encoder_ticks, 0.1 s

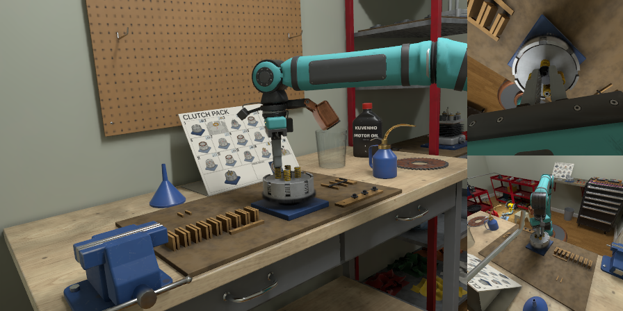R joints -19 8 82 0 90 151, 703 219 142, -1 0 -100, 74 -67 -1, 15. Camera 3 968 361, 75 -64 -19, -66 -75 -8
1835,2140,2978,2052,3076,3762,15

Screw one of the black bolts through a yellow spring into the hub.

1833,2140,2978,2047,3076,3361,15
